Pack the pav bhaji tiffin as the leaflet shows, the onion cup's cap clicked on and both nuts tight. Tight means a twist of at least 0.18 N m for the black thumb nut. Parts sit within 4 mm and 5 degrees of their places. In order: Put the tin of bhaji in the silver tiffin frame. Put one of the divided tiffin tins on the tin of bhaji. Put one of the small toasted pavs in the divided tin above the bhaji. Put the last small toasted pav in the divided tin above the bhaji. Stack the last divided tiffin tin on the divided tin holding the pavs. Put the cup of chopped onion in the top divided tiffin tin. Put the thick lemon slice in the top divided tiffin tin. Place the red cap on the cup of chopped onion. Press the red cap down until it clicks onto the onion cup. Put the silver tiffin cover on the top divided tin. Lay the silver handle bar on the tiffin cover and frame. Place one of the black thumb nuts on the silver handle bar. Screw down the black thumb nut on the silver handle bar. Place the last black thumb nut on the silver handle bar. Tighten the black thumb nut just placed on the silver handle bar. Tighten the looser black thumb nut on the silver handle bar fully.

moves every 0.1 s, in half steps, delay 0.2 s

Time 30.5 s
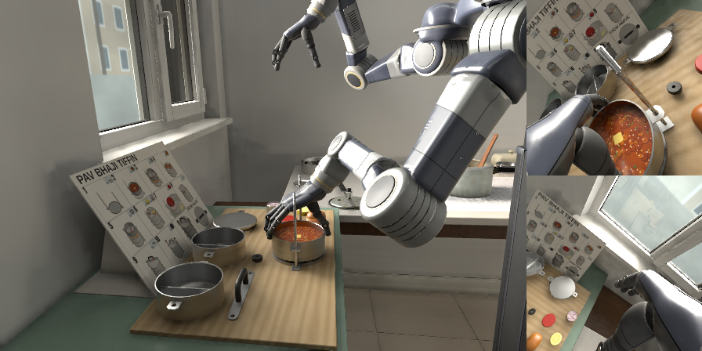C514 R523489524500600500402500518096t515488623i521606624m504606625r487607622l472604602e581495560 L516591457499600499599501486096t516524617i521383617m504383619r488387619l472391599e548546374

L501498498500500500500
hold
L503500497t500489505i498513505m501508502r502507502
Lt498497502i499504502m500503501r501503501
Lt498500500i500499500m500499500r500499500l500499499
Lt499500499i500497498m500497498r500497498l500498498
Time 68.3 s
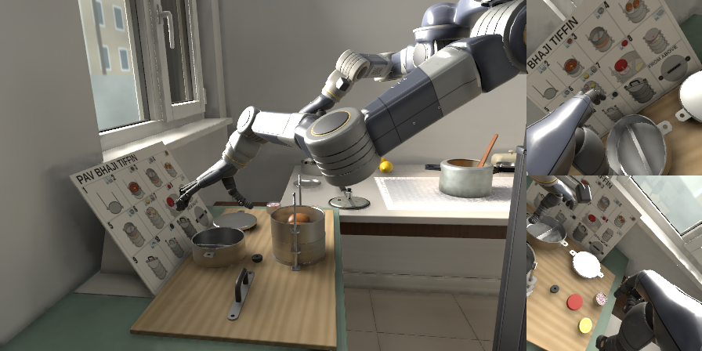C514 R532544514501600505402500518043t515507624i514587625m506544574r490540566l478539559e604492567 L467576459500600500598500483096t515536606i521370607m504369608r487369604l469375583e528524382

R514498540496500502500
R506498518
R502498504500500500500
hold
hold
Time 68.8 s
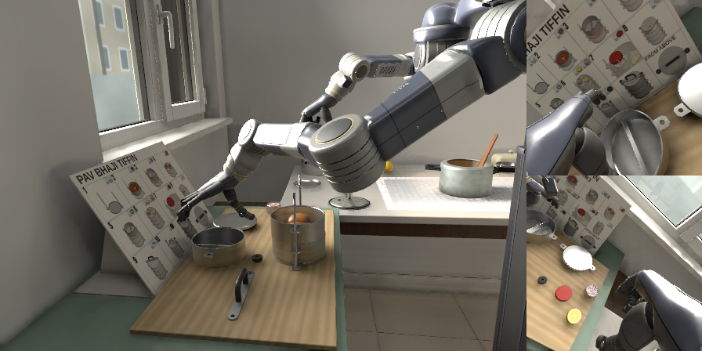C514 R536544526500600500402500517043t515507624i514587625m506544574r490540566l478539559e629493565 L467581458500600500598500483096t515536606i521370607m504369608r487369604l469375583e529527382

hold
L501500498
L501500498
R502500494
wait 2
R503498497
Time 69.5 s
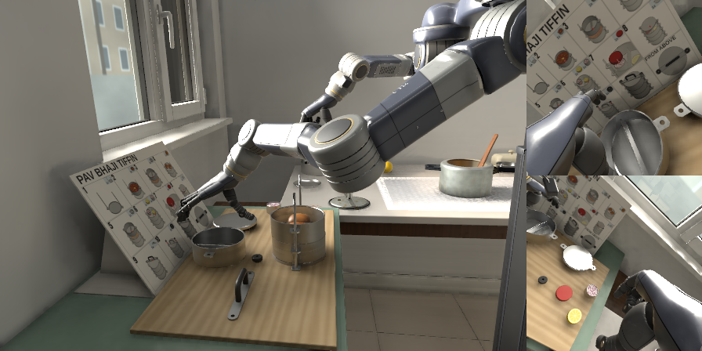C514 R536544526500600500402500517043t515507624i514587625m506544574r490540566l478539559e628493565 L467581458500600500598500483096t515536606i521370607m504369608r487369604l469375583e529527382

hold
L503504497
L503518497
L501532496
L501542496
L501542498
L503536497
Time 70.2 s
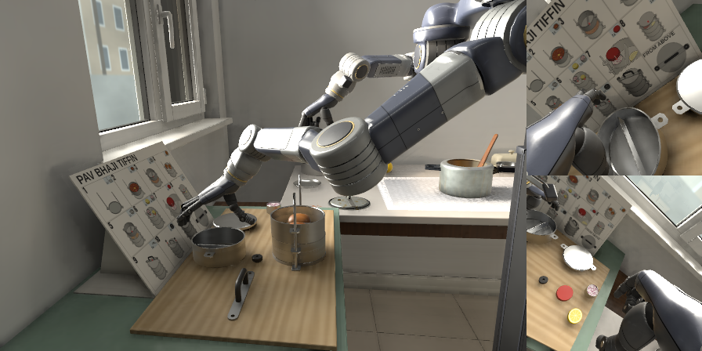C514 R536544526500600500402500517043t515507624i514587625m506544574r490540566l478539559e628493565 L467586458500600500598500483096t515536606i521370607m504369608r487369604l469375583e530529383

L503524497
L501512498
hold
hold
hold
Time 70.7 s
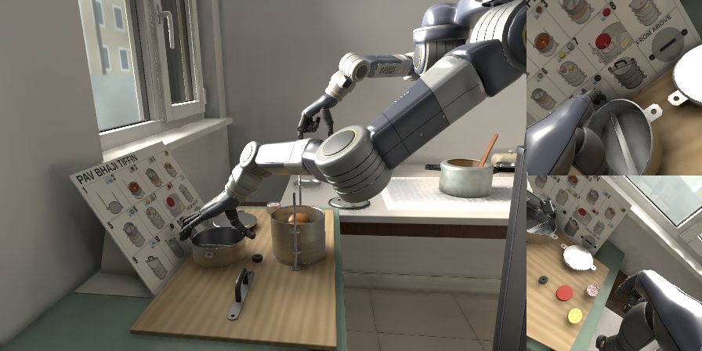C514 R536544526500600500402500517043t515507624i514587625m506544574r490540566l478539559e628493565 L467594458500600500598500483096t515536606i521370607m504369608r487369604l469375583e532531384

hold
L503498497
L501498496
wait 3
L503498497t500495506i500506505m500505505r500505504l502504505
hold
Lt500496504i500506505m500506505r500505504l501504505
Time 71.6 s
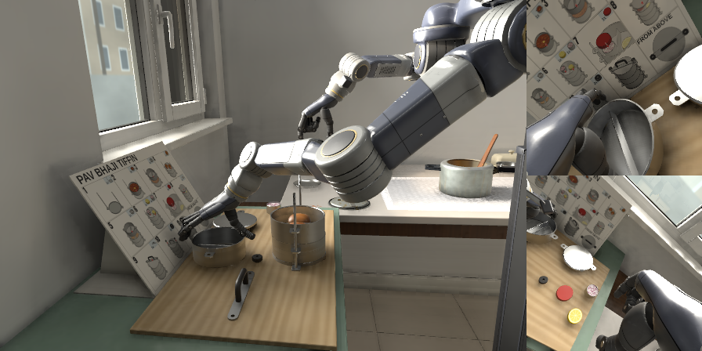C514 R536544526500600500402500517043t515507624i514587625m506544574r490540566l478539559e628493565 L467593458500600500598500483096t515535607i521371608m504370609r487370605l469376584e532531384

Lt500497502i500505504m500506504r500504504l501505505
Lt500497502i500505504m500506504r500504504l501505505
Li500505504m500505504r500504504l501504504
Lt500502498i500506504m500505504r500505504l501503503
Li500501500m500505504r500506504l500504504
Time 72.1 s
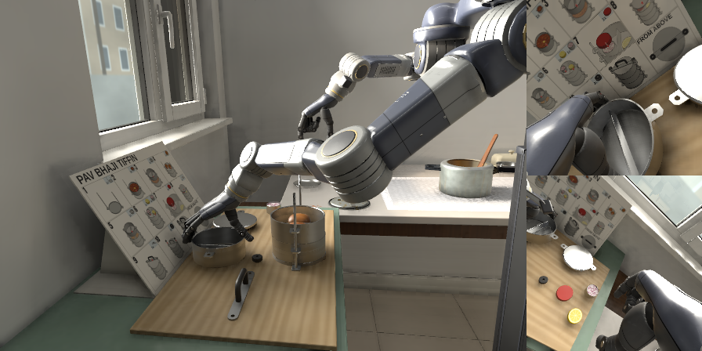C514 R536544526500600500402500517043t515507624i514587625m506544574r490540566l478539559e628493565 L467593458500600500598500483096t515530612i521379615m504379616r487377611l471383592e532531384

Lm500506503r500506504l500505504
Lt500501499m500506503r500506504l500505504
Lt500497502i500502501m500502500r500505503
Lt500492505i500506503m500502500
Lt500488507i500508504m500503500
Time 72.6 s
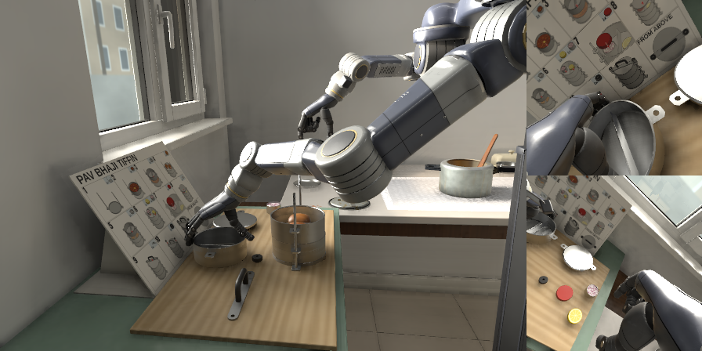C514 R536544526500600500402500517043t515507624i514587625m506544574r490540566l478539559e628493565 L467593458500600500598500483096t515533609i521381615m504385621r487386618l472390598e532531384

L501494498t500493505i500504502
L500480497t499496502
L500456497i500506503m500506502r501504501e488482493
L501428498t497499500m500507502e483472489
L503408497t500491504i500507503m500506502r500502501l500504502e480466489
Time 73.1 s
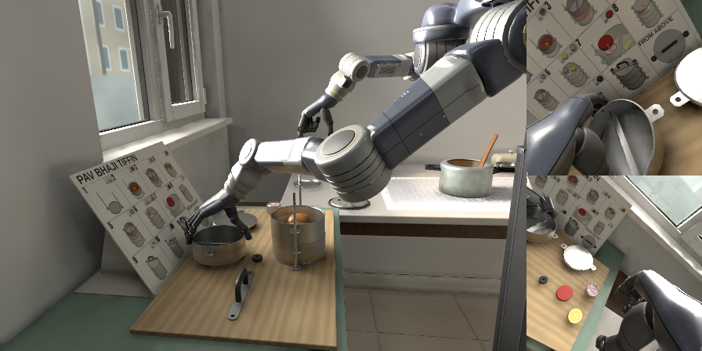C514 R536544526500600500402500517043t515507624i514587625m506544574r490540566l478539559e628493565 L467591458500600500598500483096t517527615i521383617m504384620r487387618l472390599e532531384

L504398498t500490505i500506503m500504502l500504503e478462492
L501516498t501490505i500505503m500504502l500504503e503506505
Lt500492503i500505502m500504502r500501500
L504536498t500493502i500505502m500504502l500503502
Lt500493502i500506502m500505502l500503502
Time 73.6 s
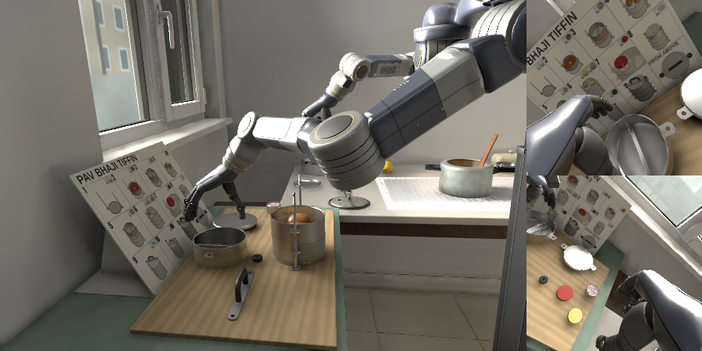C514 R536544526500600500402500517043t515507624i514587625m506544574r490540566l478539559e628493565 L467582458500600500598500483096t515514621i521394623m504394624r487390620l472395602e529527382

Lt500488503i500510504m500510501l500507504
Lt500505500i500507502m500505500r500501502l500502501
Lt500506500i500506500m500505500r500502502l500504502
Lt500507500i500502499m500505500r500504501l500504502
Lt500500501i500503500r500506500l500505502
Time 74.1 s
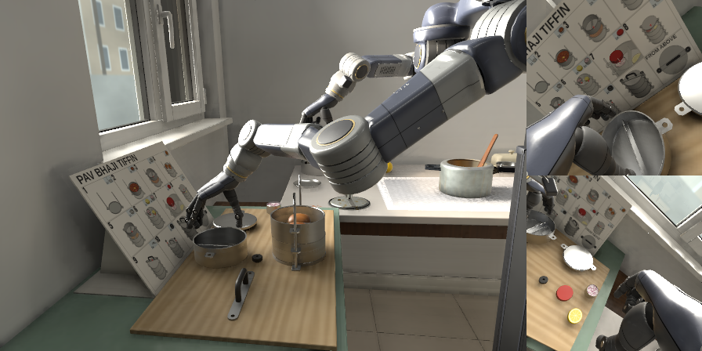C514 R536544526500600500402500517043t515507624i514587625m506544574r490540566l478539559e628493565 L467581458500600500598500483091t515511623i521406626m504403625r488392621l472402606e529527382

Lt500497501i500505500m500505500r500505500l500505502
Lt500496501i500505500m500505500r500506500
Lt500497501i500504500m499505500r500506500l500507501
Lt500494501i500505500m499505500r500506500l500508501
Lt500493500i500505500m500505500r500506500l500507500
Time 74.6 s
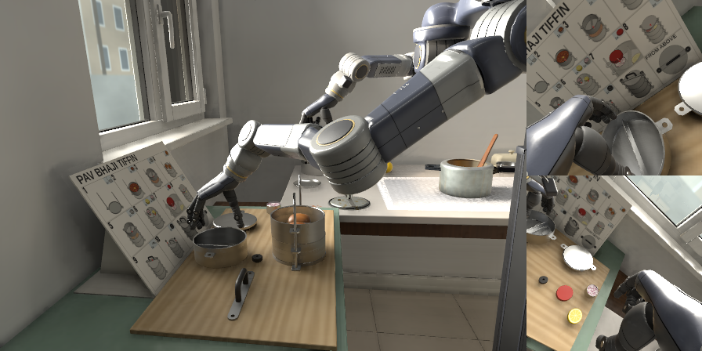C514 R536544526500600500402500517043t515507624i514587625m506544574r490540566l478539559e628493565 L467582458500600500598500483083t515509624i521411625m504410625r488400621l472408608e529527382

Lt500495500i500505500m500505500r500506500l500506500
Lt500496500i500505500m500505500r500506500l500506500
Lt500495500i500505500m500505500r500506500l500506500
Li500505500m500505500r500506500l500506500
Lt500496500i500505500m500505500r500505500l500506500
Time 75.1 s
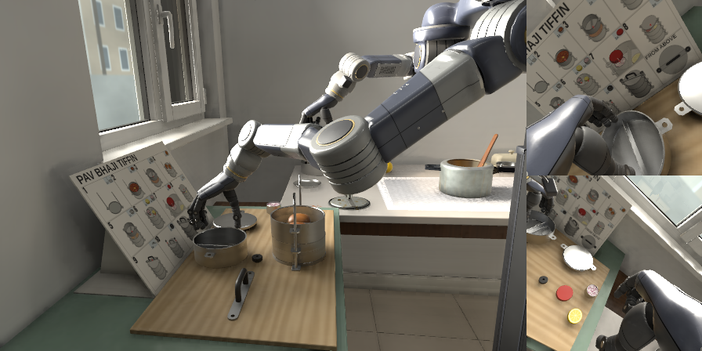C514 R536544526500600500402500517043t515507624i514587625m506544574r490540566l478539559e628493565 L467582458500600500598500483066t515500625i521420625m504419625r488411621l472422609e529527382

Lt500495500i500505500m500505500r500505500l500506500
Lt500495500i500505500m500505500r500505500l500506500
Lt500495500i500505500m500505500r500505500l500505500
Lt500495500i500505500m500505500r500505500l500505500
Lt500495500i500505500m500505500r500505500l501505500
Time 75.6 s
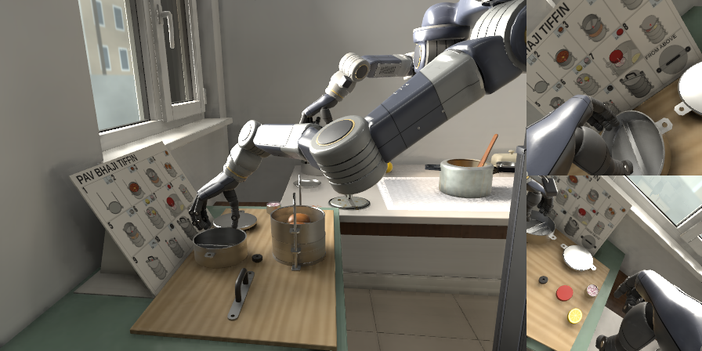C514 R536544526500600500402500517043t515507624i514587625m506544574r490540566l478539559e628493565 L467582458500600500598500483052t515493625i521427625m504426625r488418621l472430609e529527382

Lt500494500i500505500m500505500r500505500l501505500
Lt500494500i500505500m500505500r500505500l500505500
Lt500493500i500505500m500505500r500504500l500504500
Lt500493500i500506500m500505500r500505500l500505500
Lt500493500i500506500m500505500r500504500l500505500
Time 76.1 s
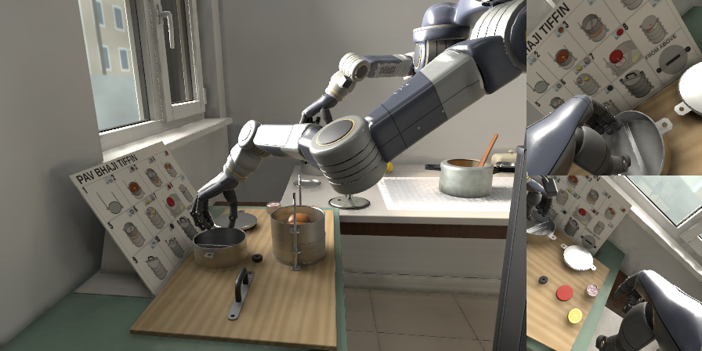C514 R536544526500600500402500517043t515507624i514587625m506544574r490540566l478539559e628493565 L467582458500600500598500483036t515485625i521434626m504434625r488426621l472438609e529527382

Lt500494500i500506500m500505500r500504500l500505500
Lt500494500i500506500m500505500r500504500l500505500
Lt500494500i500506500m500505500r500504500
Lt500494500m500503500r500504500l500501500
Lt500504500i500484500m500485500r500494500l500481500
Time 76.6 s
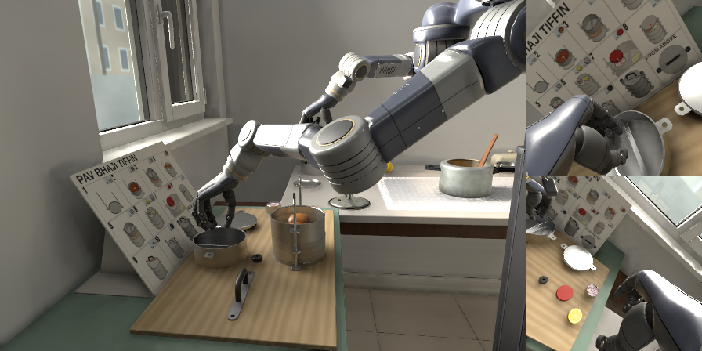C514 R536544526500600500402500517043t515507624i514587625m506544574r490540566l478539559e628493565 L467582458500600500598500483018t515475625i521443626m504442625r488433621l472446609e529527382

Lt500514500i500476501m500480500r500485500l499475501
Lt500523500i500473500m500476500r500478500l501472501
Lt500526500i500471499m500477501r500476500l498474497
Lt500525499i500471498m500474501r500476500l501480494
Lt500526493i500473493m500470495r500480497l501480490
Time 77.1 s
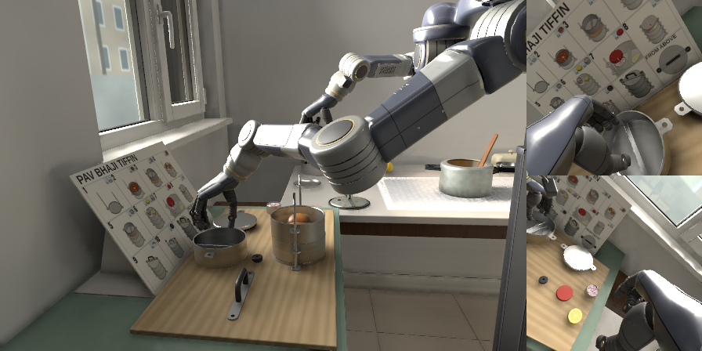C514 R536544526500600500402500517043t515507624i514587625m506544574r490540566l478539559e628493565 L467582458500600500598500483054t515490625i521420627m504421626r488416622l471417611e529527382

Lt500521491i500474487m500470488r500475491l500476484
Lt501522487i500473482m500471482r500472483l497472477
Lt500518487i500482487r500479486
Lt501512490
Lt500506494l499496496
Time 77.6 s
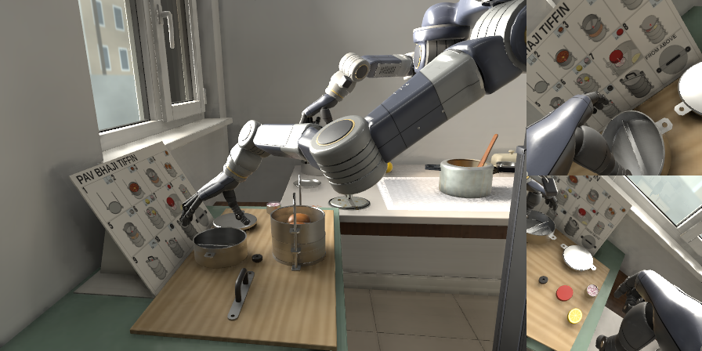C514 R536544526500600500402500517043t515507624i514587625m506544574r490540566l478539559e628493565 L467582458500600500598500483096t516531612i521372609m504372610r488372607l470379588e529527382

Lt498502498l499498497
Lt499501499
Ll500499499
hold
hold
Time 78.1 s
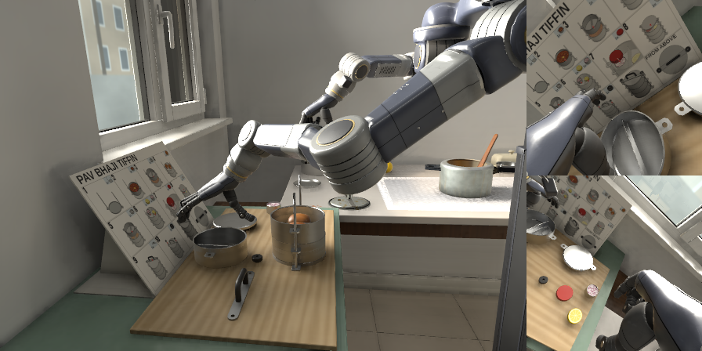C514 R536544526500600500402500517043t515507624i514587625m506544574r490540566l478539559e628493565 L467582458500600500598500483096t515537606i521370607m504369608r488369605l469375583e529527382

hold
hold
L504508498
L507522498500504500500
L508534496
L507540495500504500500
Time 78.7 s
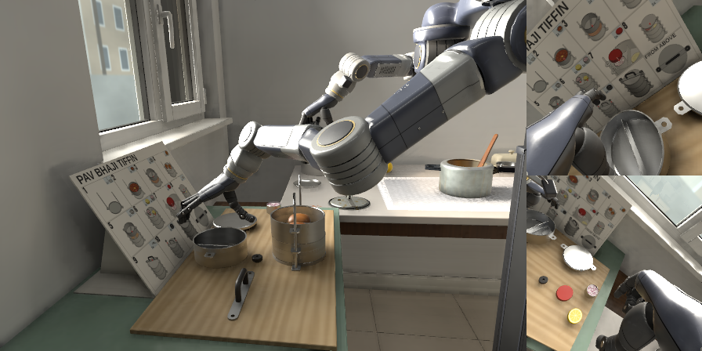C514 R536544526500600500402500517043t515507624i514587625m506544574r490540566l478539559e628493565 L467584458500600500598500481096t515537606i521370607m504369608r488369605l469375583e530528382

L505542497
L503536500
L503524500
hold
hold
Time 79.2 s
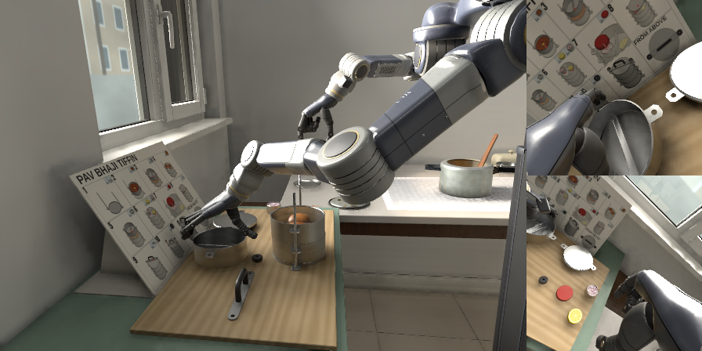C514 R536544526500600500402500517043t515507624i514587625m506544574r490540566l478539559e628493565 L468594458500600500598500479096t515537606i521370607m504369608r488369605l469375583e532532383

Lt500499501i500501501m500501501r500501501l500501501
Lt500495505i500505504m500505504r500505504l501504505
Li500505504m500505504r500505504
Lt500496504i500505504m500505504r500505504
Lt500497503i500504504m500505504r500504504l502504505
Lt500497502i500504503m500505504r500504504l501505505
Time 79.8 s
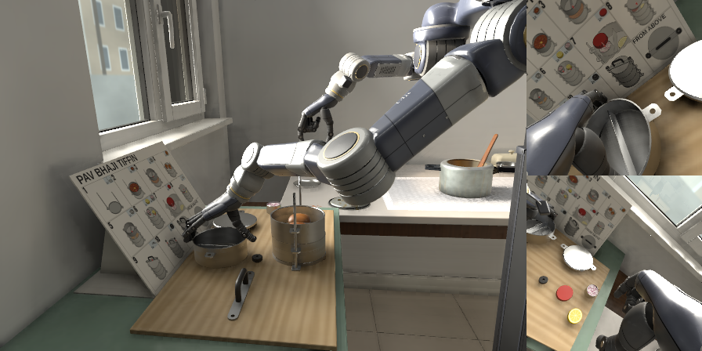C514 R536544526500600500402500517043t515507624i514587625m506544574r490540566l478539559e628493565 L468594458500600500598500480096t515532610i521375611m504374612r488374609l470379588e533532383

Lt500501499i500505504m500505504r500505504
Lt500503497i500505504m500505504r500506504l500504504
Li500499500m500505504r500506504l501504504
Lm500505503r500505503l501504504
L503500497i500498498m500506503r500505503l500505504
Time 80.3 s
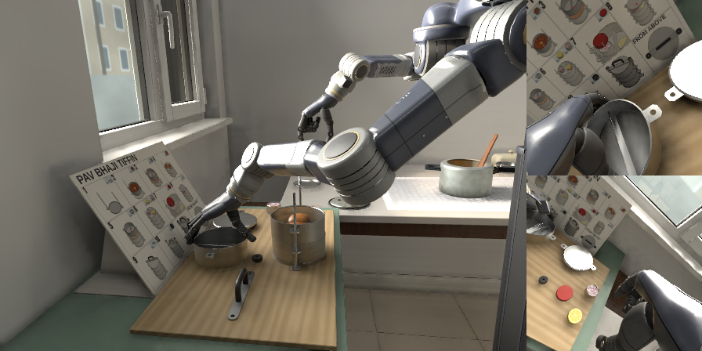C514 R536544526500600500402500517043t515507624i514587625m506544574r490540566l478539559e628493565 L468594458500600500598500480096t515533610i521380616m504382618r488382615l472385595e533532383

Lt500495503i500506503m500501500
Lt500489507i500510505m500502500
Lt500483510i500513506m500504500
Lt499488506i500508503m500505501r500503501
Lt498490505i499512505m500510503r500505502l500501500
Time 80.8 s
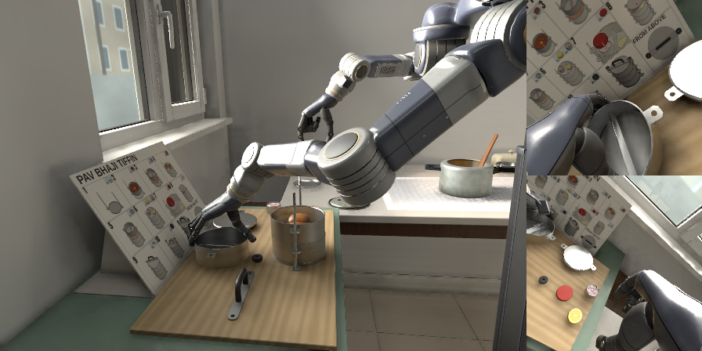C514 R536544526500600500402500517043t515507624i514587625m506544574r490540566l478539559e628493565 L468594458500600500598500480096t516527614i521383617m504383619r488386618l472392600e533532383

Li499514506r500507502
Lt496493503i500515507m501513504
Li500516506r501507502
Lt495491503i500517506
hold
Lt494490503i499517507m501513503
L501498498
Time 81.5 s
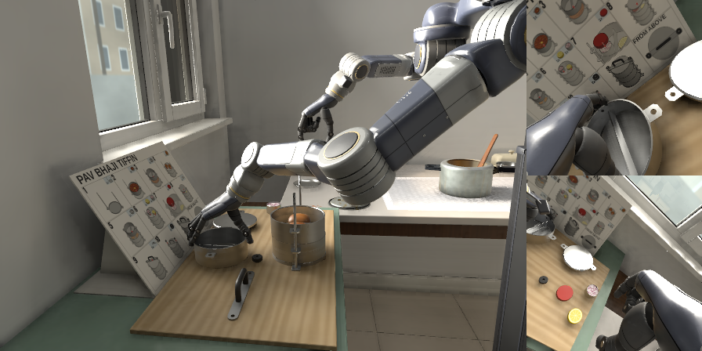C514 R536544526500600500402500517043t515507624i514587625m506544574r490540566l478539559e628493565 L468594458500600500598500480096t517524617i522382617m504383620r487386617l473395602e532532383

L501484498t494492503i499518507m501514503r502507503e493490496
L501464498e488484493
L500434497e486478489
L503410497t496491503r501509503e483470489
L503396497e479462491
L504396498e479460494
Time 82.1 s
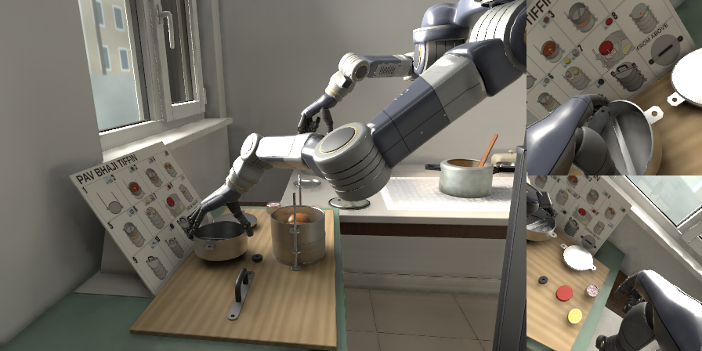C514 R536544526500600500402500517043t515507624i514587625m506544574r490540566l478539559e628493565 L468584458500600500598500480096t515526616i522383618m504384620r488386618l473395602e530527380

L507396498r502510503e480460496
L517398498e483464496
L537406496e485468493
L557416497500498500500e489472491
L578436496i498518506m501514503r502510503e495484493
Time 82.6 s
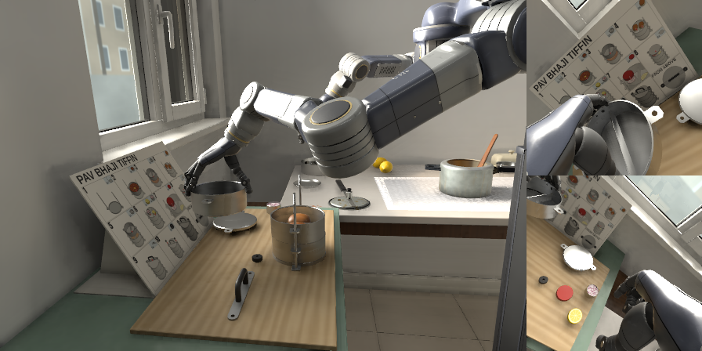C514 R536544526500600500402500517043t515507624i514587625m506544574r490540566l478539559e628493565 L471556458500600500598500480096t516526617i522383618m504384620r488387618l473395602e525518378

L592458498e499496494
L601478497e504508495
L605492498500498497500e505514504
L606498496e505516509
L603504497500498500500e506516515
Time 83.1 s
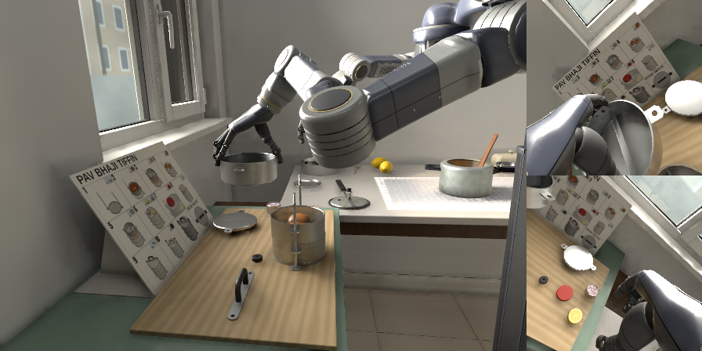C514 R536544526500600500402500517043t515507624i514587625m506544574r490540566l478539559e628493565 L493544457499600501598501481096t516526617i522383618m504384620r488387618l473395602e525517377

L591514496500498500500e507520513
L571526498e510524513
L541542500t496491503i497518506r502511503e513526503
L516552500e515524491
L503548497e513520487
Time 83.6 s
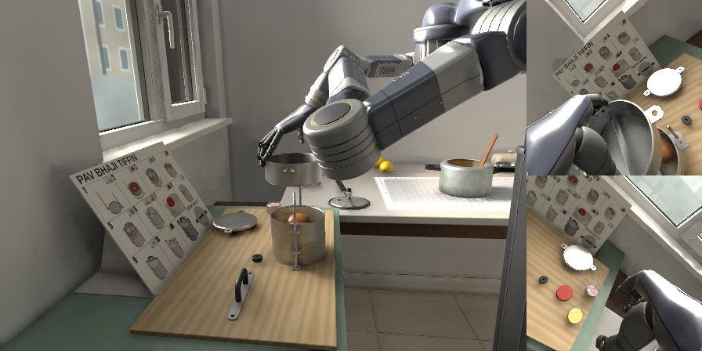C514 R536544526500600500402500517043t515507624i514587625m506544574r490540566l478539559e628493565 L515546457499600501598501482096t516526617i522383618m504384620r488387618l473395602e527521379

L500536497
L503518497
hold
hold
L501498498
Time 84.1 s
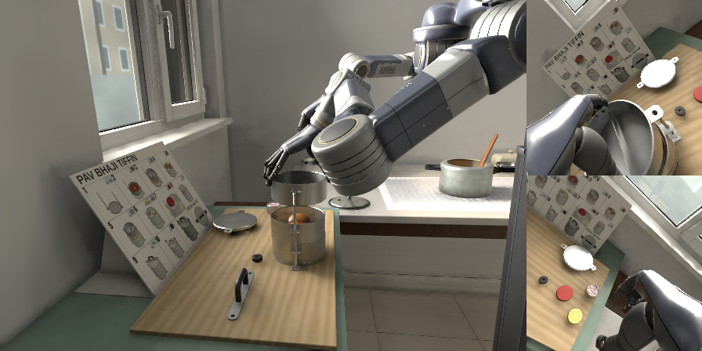C514 R536544526500600500402500517043t515507624i514587625m506544574r490540566l478539559e628493565 L517557457500600501598500482096t517526617i521383618m504384620r488388618l473395602e530526377

hold
L496498499
L493498499
L497502497
L501508498
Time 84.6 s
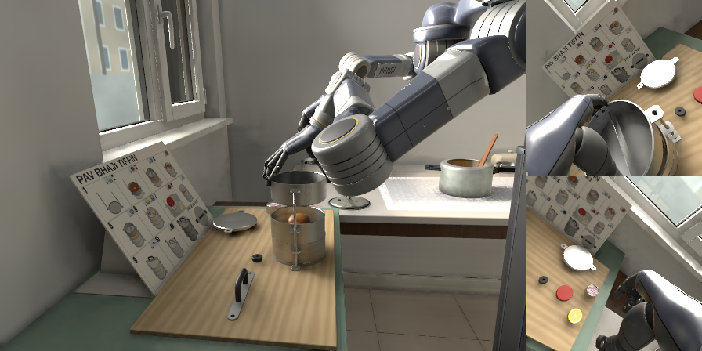C514 R536544526500600500402500517043t515507624i514587625m506544574r490540566l478539559e628493565 L516557457500600501598500482096t517526617i521383618m504384620r488388618l473395602e530526377

L501510498t494490503i498517506m501514503r503510503
L501508498
L503504497
L503502497
hold
